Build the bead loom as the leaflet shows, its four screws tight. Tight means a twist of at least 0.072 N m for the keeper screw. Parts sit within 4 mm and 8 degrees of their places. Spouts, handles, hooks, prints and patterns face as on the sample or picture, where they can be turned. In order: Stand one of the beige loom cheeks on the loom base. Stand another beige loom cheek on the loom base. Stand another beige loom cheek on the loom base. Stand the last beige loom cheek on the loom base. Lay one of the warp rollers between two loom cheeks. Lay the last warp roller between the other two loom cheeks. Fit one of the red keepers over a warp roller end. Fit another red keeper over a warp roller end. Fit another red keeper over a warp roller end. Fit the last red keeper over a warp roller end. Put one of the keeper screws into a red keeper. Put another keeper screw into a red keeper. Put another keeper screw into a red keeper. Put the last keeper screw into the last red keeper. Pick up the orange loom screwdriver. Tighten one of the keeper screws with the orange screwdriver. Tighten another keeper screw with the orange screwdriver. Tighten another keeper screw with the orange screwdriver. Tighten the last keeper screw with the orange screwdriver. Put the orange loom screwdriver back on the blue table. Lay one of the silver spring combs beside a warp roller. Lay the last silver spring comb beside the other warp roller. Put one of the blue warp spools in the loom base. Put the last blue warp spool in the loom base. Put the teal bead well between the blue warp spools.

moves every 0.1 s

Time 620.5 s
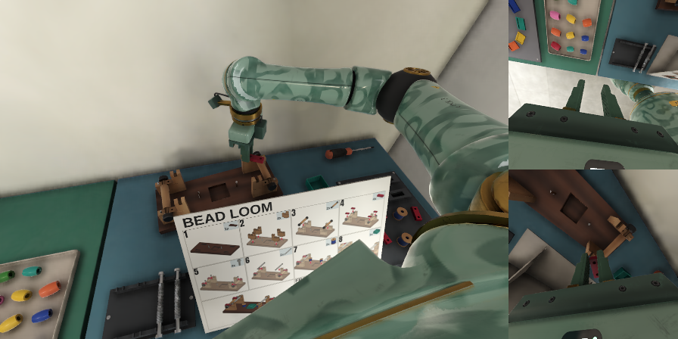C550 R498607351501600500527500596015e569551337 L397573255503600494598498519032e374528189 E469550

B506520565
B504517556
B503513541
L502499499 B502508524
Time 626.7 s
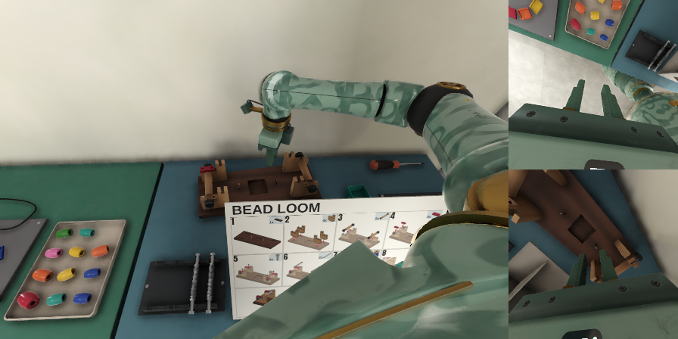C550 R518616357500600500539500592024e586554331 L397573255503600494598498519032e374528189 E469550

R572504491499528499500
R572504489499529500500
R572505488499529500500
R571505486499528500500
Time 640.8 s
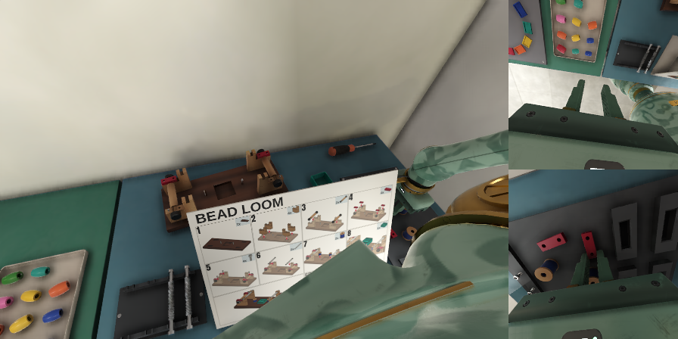C550 R605647334500600499475501597015e623531300 L397572254503600494598498519032e374528189 E469550

hold
R497494500
R493485502
R480477505
R461474509500499500500
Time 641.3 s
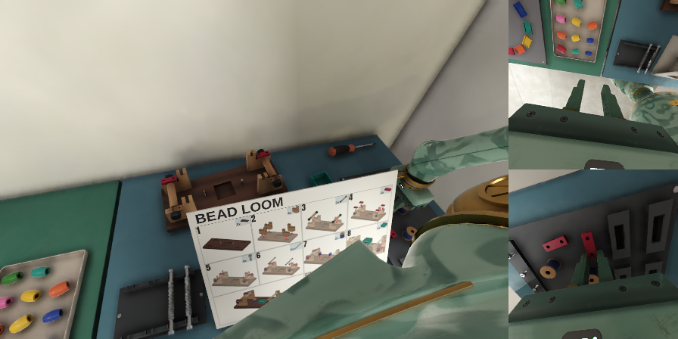C550 R601642335500600499475501597015e624529299 L397572254503600494598498519032e374528189 E469550

R446474513500497500500
R439477515500497500500
R436481516500497500500
R435483516500497500500
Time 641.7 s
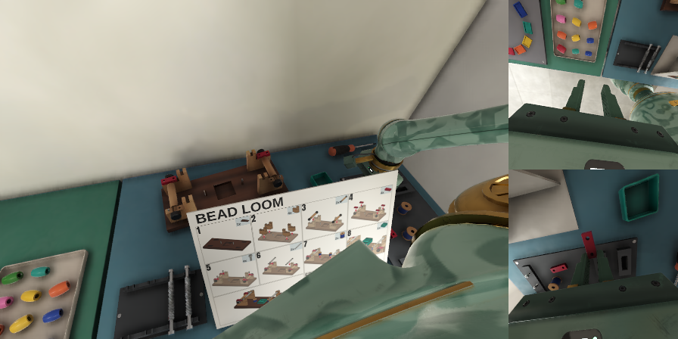C550 R581633340500600499472501596015e621533304 L397572254503600494598498519032e374528189 E469550

R434485517500496500500
R434487517500496500500
R434489516500496500500e466526534
R434491516500497501500
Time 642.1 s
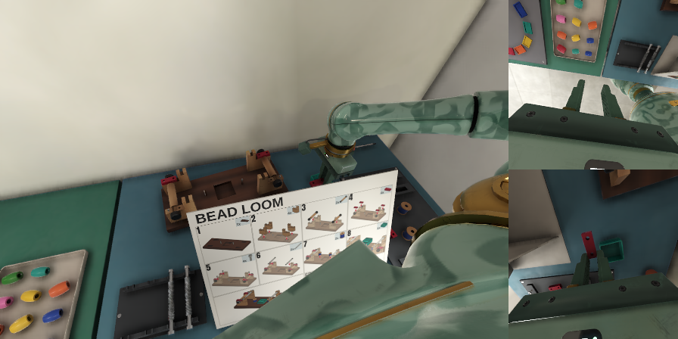C550 R550627348501600499466501594015e609546316 L397572255503600494598498519032e374528189 E469550

R438493516501498501500
R446497513501498500500
R459499510
R473503506
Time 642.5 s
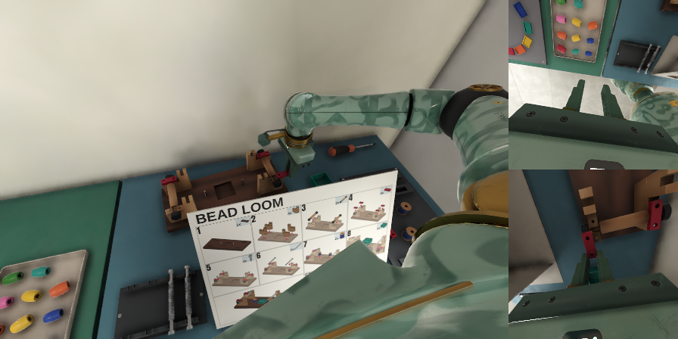C550 R527625353501600500463501593015e593553327 L397573255503600494598498519032e374528189 E469550

R486504503
R495503501
hold
hold
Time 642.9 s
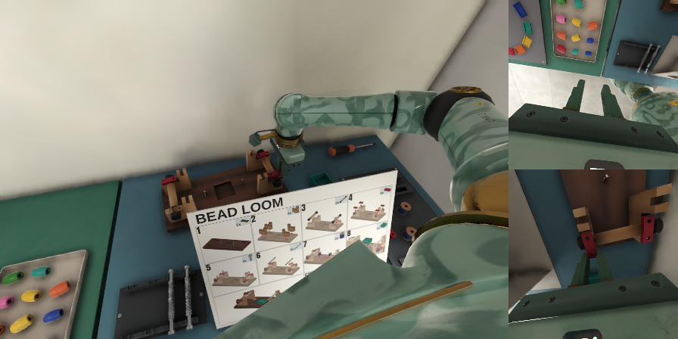C550 R523626354501600500463500593015e589555329 L397573255503600494598498519032e374528189 E469550

hold
R501500499
R502502499499500500500
R502504500
R501505500
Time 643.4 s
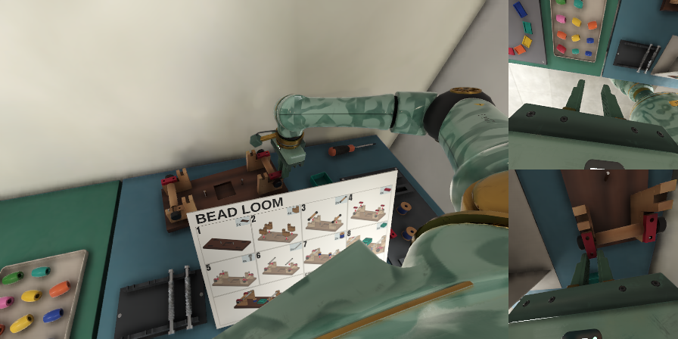C550 R524628354501600499463501593015e589555329 L397573255503600494598498519032e374528189 E469550

R500505500
R500505500
R500505500
R501505499
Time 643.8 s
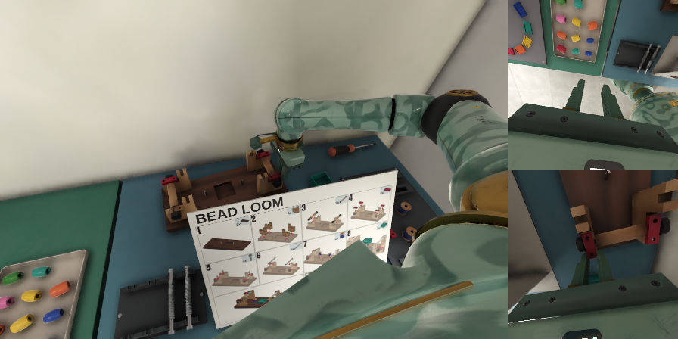C550 R524630354500600499463501593015e589556329 L397573255503600494598498519032e374528189 E469550

R501504499
hold
hold
R500500500500500500510
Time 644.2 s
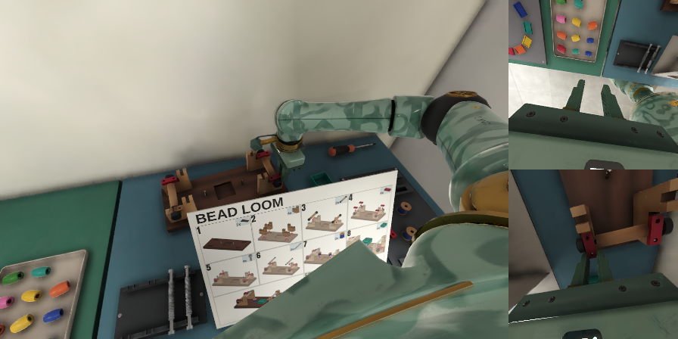C550 R524631354500600499463501593015e589557328 L397573255503600494598498519032e374528189 E469550

R500500500500500500509
hold
hold
R500498500
R501490500
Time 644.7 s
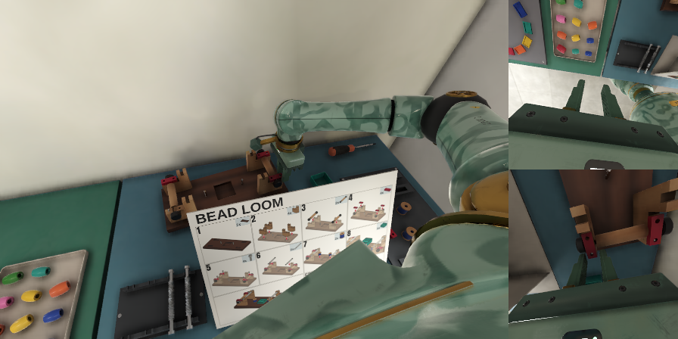C550 R524630354500600499463501593024e589557328 L397573255503600494598498519032e374528189 E469550

R504482501500501500500
R516480508500504500500
R530483516500509500500
R546491522500517500500
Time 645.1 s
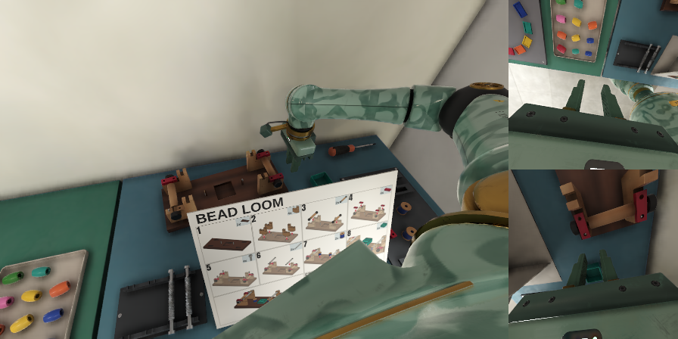C550 R532623359500600499471501596024e594552327 L397573255503600494598498519032e374528189 E469550

R557499525500524500500
R563504523500529500500
R564506518500533500500
R565508508500535500500
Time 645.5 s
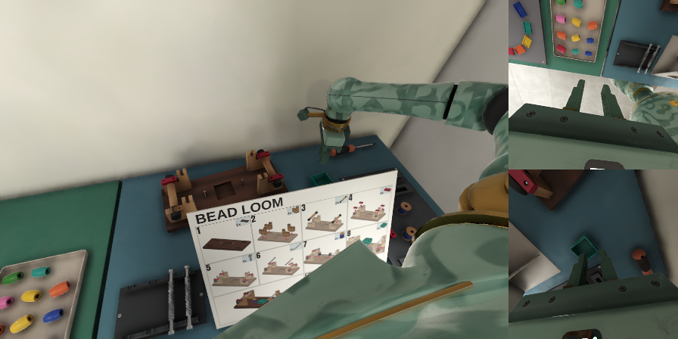C550 R555624367500600499508501600024e605547320 L397573255503600494598498519032e374528189 E469550

R565509497500536499500
R560509480500537499500
R553509464500537500500
R544509452500535500500
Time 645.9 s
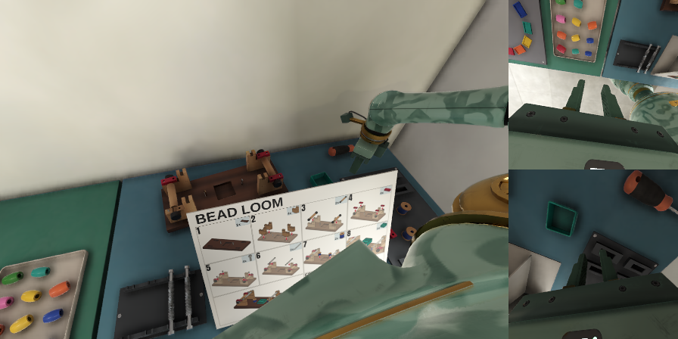C550 R580629360500600499558501581024e617538309 L397573255503600494598498519032e374528189 E469550

R535508444500533500500
R527509440500531500500
R522510440500527500500e513477472
R517513446499519500500e508484480
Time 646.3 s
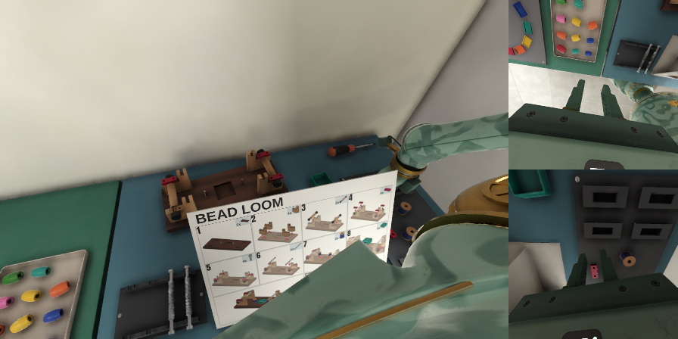C550 R593633333500600500589500545024e624526297 L397573255503600494598498519032e374528189 E469550

R512515456499512500500e504490489
R508516471499506500500e502497496
R504513486e500503501
R501508495
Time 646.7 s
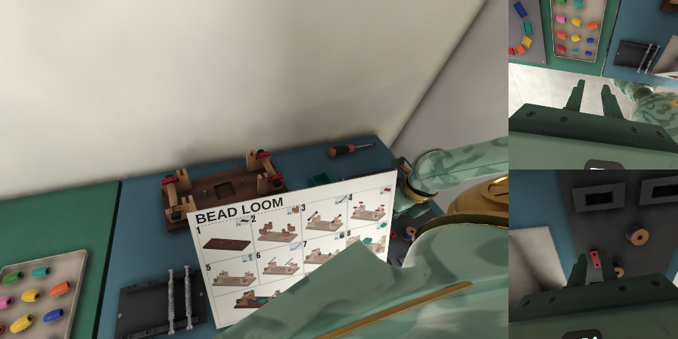C550 R596639323500600500593500537024e625524294 L397573255503600494598498519032e374528189 E469550

hold
hold
hold
hold
R500506500
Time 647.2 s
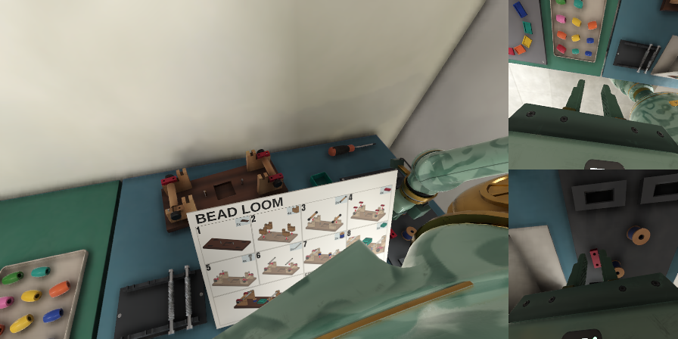C550 R596640323500600499593500538024e625524294 L397573255503600494598498519032e374528189 E469550

R500512500
R500516500
R501516501
R501512500
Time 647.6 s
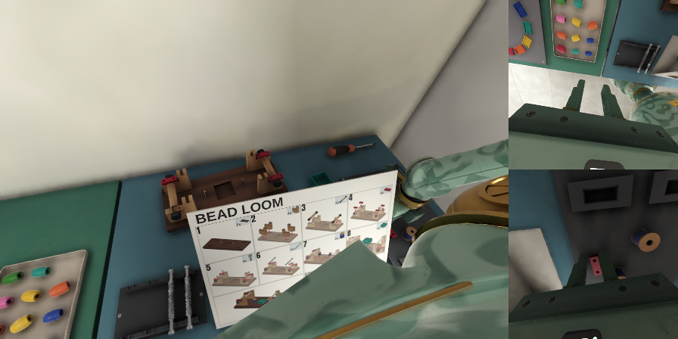C550 R597646323500600499593500538024e624528298 L397573255503600494598498519032e374528189 E469550

R501507499
R500503499
hold
hold
hold
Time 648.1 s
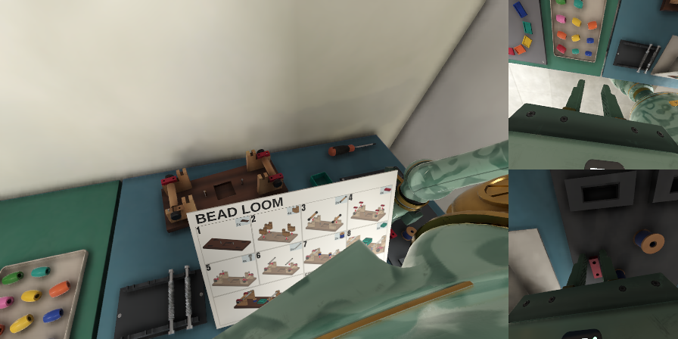C550 R597647323500600499593500538024e624530299 L397573255503600494598498519032e374528189 E469550

R500499500500500500476
hold
hold
R500500500
R499494502
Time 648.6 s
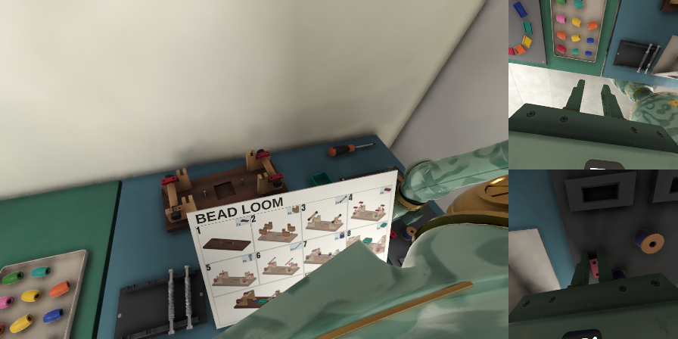C550 R597647323500600499593500538015e624530299 L397573255503600494598498519032e374528189 E469550

R497484505
R492472515500497500500
R484462527500492500500
R476457537500486500500
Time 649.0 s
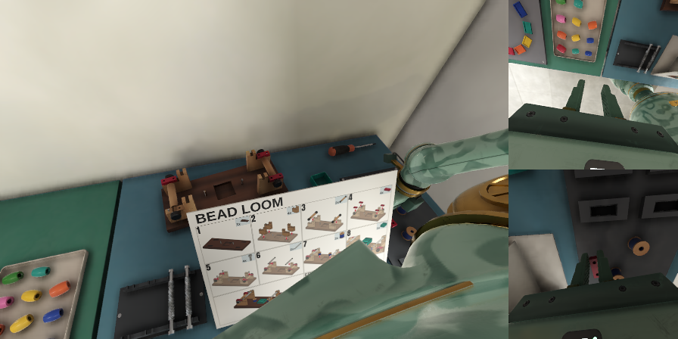C550 R593637329500600500591500542015e625526296 L397573255503600494598498519032e374528189 E469550

R469457543500482500500
R463460543500478500500
R457462540500476500500
R449466533500474500500
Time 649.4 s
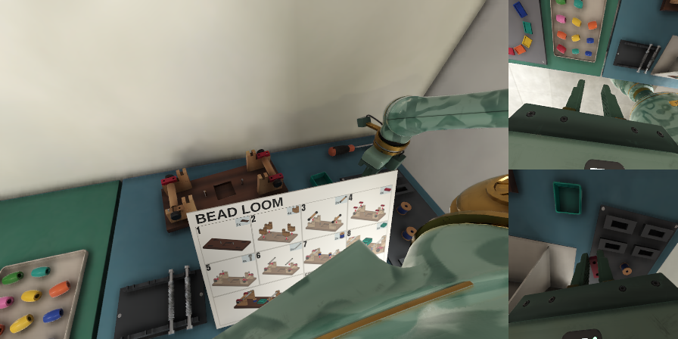C550 R578620346500600499574501567015e622529301 L397573255503600494598498519032e374528189 E469550

R442470525500472500500
R437476516500471500500
R433481506500471500500e470526535
R431487498500471500500
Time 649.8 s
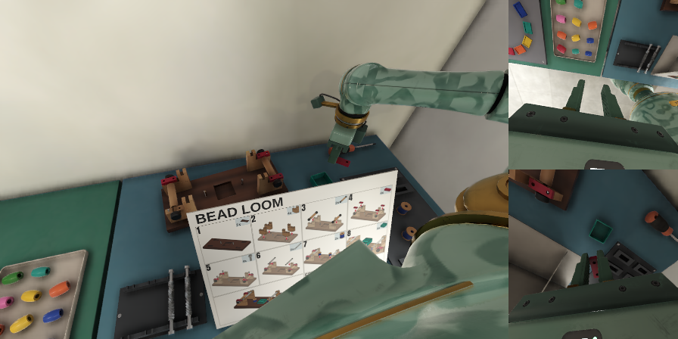C550 R556610353500600499546501589015e612541315 L397573255503600494598498519032e374528189 E469550

R430490492501471500500
R431493488500472501500
R432494485500473501500
R432496483500474500500
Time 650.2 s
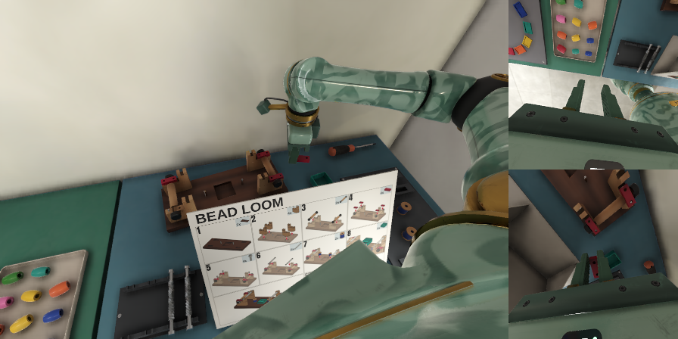C550 R524606349501600499501501600015e593549328 L397573255503600494598498519032e374528189 E469550

R432498481500475500500
R432499480500478501500
R433500480500481501500
R434501480500486501500
